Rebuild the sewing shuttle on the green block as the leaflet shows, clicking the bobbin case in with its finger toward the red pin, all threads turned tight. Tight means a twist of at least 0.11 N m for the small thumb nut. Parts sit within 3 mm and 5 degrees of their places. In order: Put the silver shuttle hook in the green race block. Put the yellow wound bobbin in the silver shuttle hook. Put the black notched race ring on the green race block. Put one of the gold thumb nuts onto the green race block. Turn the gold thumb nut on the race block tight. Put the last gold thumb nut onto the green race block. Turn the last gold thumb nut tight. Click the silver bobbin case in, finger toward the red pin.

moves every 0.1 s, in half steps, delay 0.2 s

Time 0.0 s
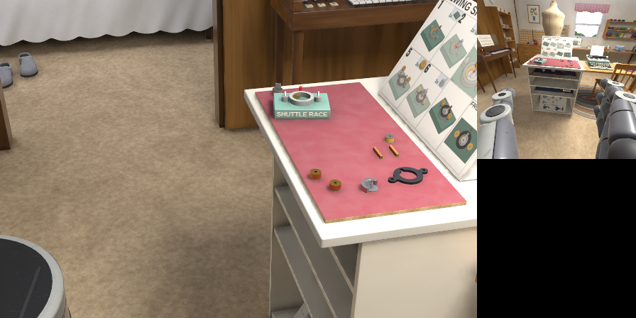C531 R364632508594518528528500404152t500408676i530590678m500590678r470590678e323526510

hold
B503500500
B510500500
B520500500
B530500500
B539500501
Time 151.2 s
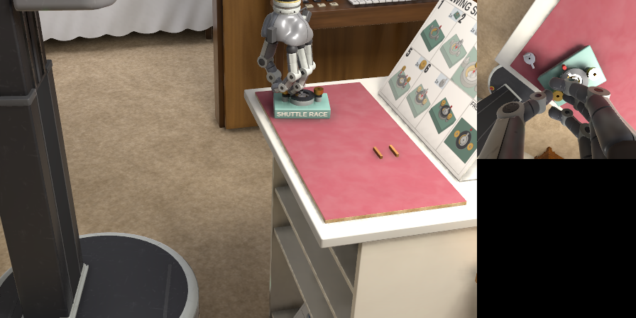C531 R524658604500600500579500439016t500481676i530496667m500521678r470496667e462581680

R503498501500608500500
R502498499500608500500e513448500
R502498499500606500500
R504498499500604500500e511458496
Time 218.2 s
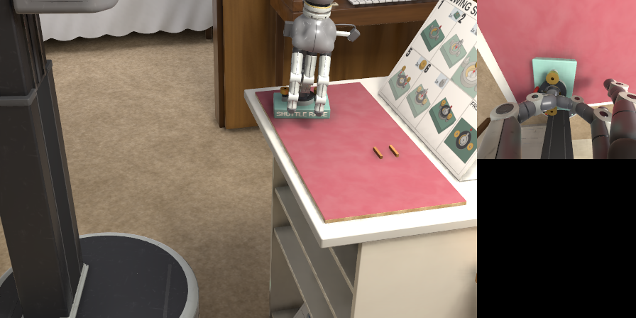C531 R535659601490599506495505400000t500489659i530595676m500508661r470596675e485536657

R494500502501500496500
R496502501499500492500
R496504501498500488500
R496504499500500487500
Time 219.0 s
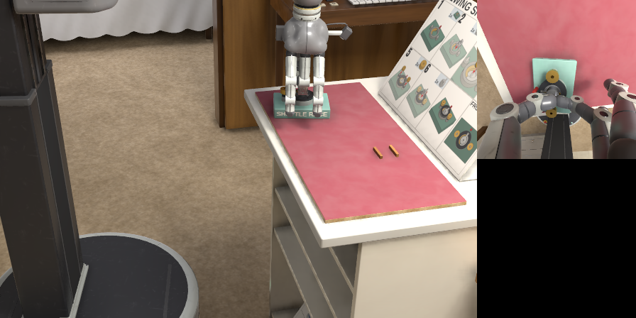C531 R534660601500600505496505400000t500489659i530595676m500508661r470596675e483534660

hold
R500504500
hold
R498504501
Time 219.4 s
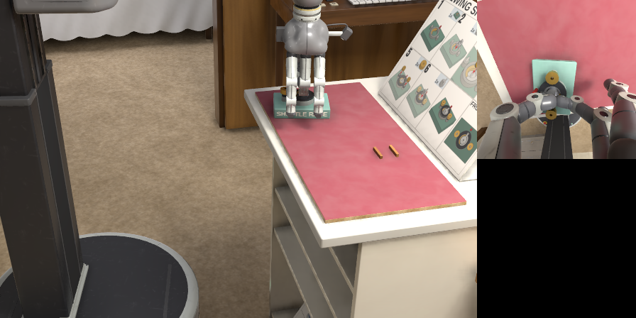C531 R535660601500600505496505400000t500489659i530595676m500508661r470596675e483535660

hold
hold
hold
R500502500
R500506500
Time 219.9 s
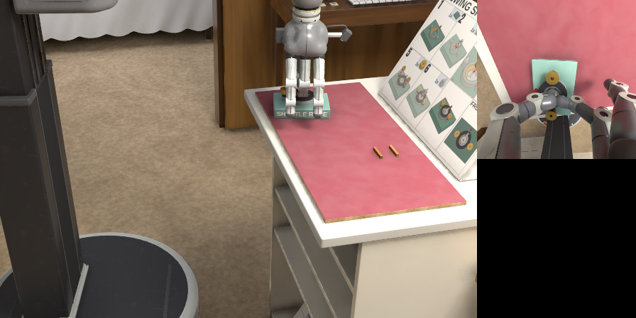C531 R534661601500600505496505400000t500489659i530595676m500508661r470596675e483535660

R501510502
R501512502
R499516504
R499518504
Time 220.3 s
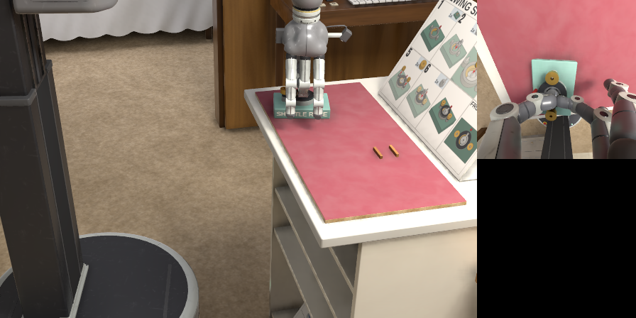C531 R535661601500600505496505400000t500489658i530595676m500508660r470596675e483535660

R499520504i500499501m500473480r500499501
R499522504
R499522504
hold
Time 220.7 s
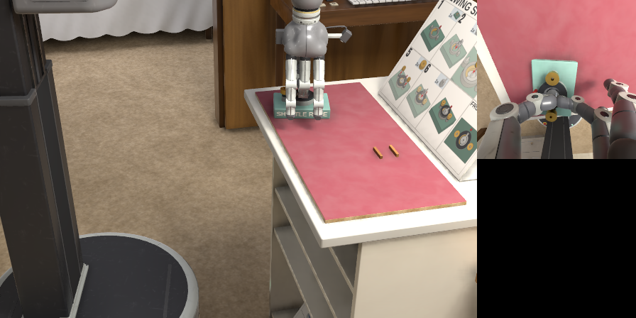C531 R535662601500600505496505400000t500489658i530595676m500509660r470596676e483536660

hold
R499516504
R499512503
R498506501
R500502500
R499498498
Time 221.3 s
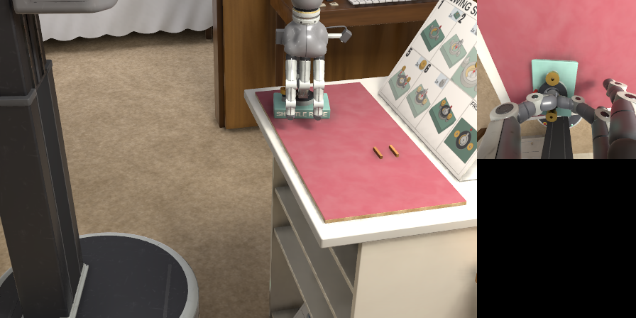C531 R535662601500600505496505400000t500489658i530594677m500509660r470595676e483535660

R499494498
R499494498
hold
hold
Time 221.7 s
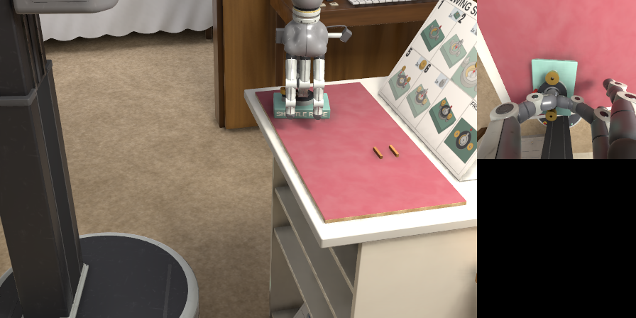C531 R534661601500600505496505400000t500489659i530594677m500508661r470595676e483535660

R500500500
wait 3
Rt500511493m500483489
Rt500502499m500497498
Rt500499500m500501500
Rt500497500m500503500
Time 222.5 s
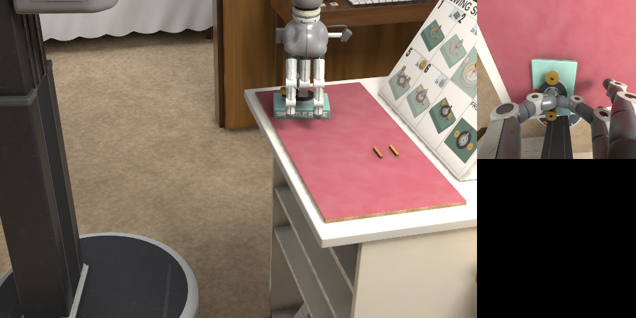C531 R535661601500600505496505400000t500489659i530594677m500508661r470595676e483535660

Rt500494500i500506497m500507500r500505497
Rt500491499i500517491m500510499r500517491
Ri500520488r500519489
Ri500516490r500517489
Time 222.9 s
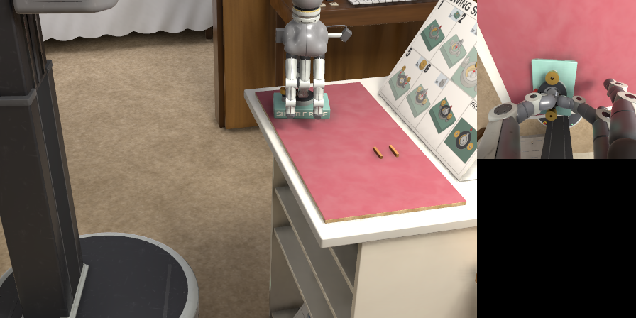C531 R535661601500600505496505400004t500485659i530598675m500512661r470598675e483535660

Rt500498500i500514489r500512491
Ri500510492r500510492
Ri500507494r500507494
hold
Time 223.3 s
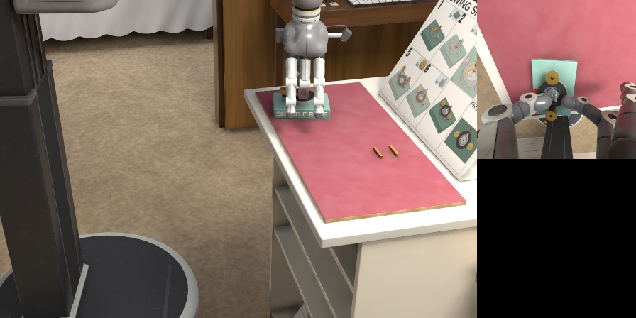C531 R535661601500600505496505400016t500479658i530619661m500519660r470619662e483535660

hold
R500474500i500501499
R499446498501500496500
R498420501499500490500
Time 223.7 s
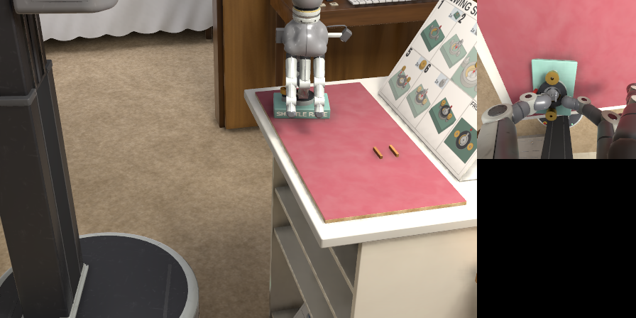C531 R534661601500600505496505400017t500479658i530624657m500519660r470624657e483535660

R497406503498500486500
R496406506497500478500e439434524
R493420504496500470500e432442529
R492444507497502465500e435454528
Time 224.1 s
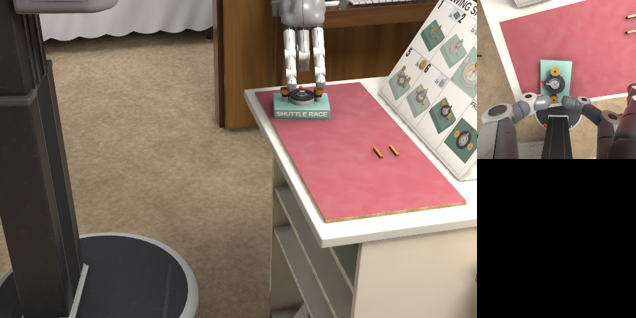C531 R534642602510599504496504400017t500479658i530624657m500519660r470624657e475522662

R492470507497502465500
R496490506495500472500
R497500503496500480500
R496502501498502488500
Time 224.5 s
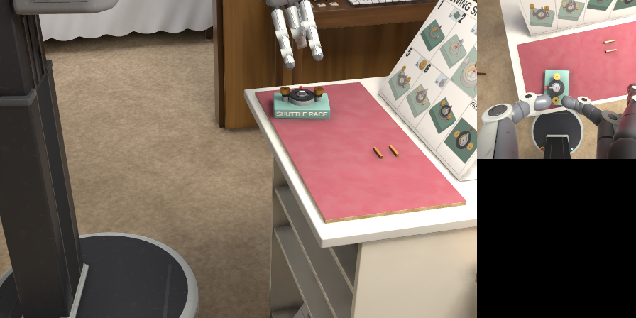C531 R533631603534594501497503400017t500479658i530624657m500519660r470624657e462512668

hold
hold
hold
hold
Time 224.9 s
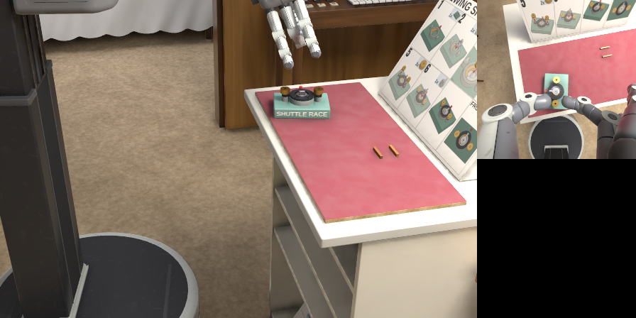C531 R533631603541591500496502400017t500479658i530624657m500519660r470624657e458512670

hold
hold
hold
hold
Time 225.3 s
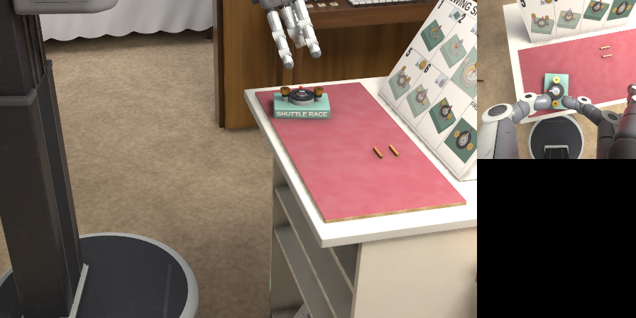C531 R533632603541591500496502400017t500479658i530624657m500519660r470624657e458512670

hold
hold
hold
hold
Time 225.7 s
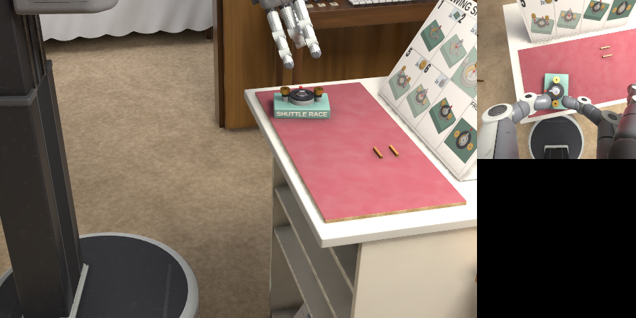C531 R533632603541591500496502400017t500479658i530624657m500519660r470624657e458512670

done
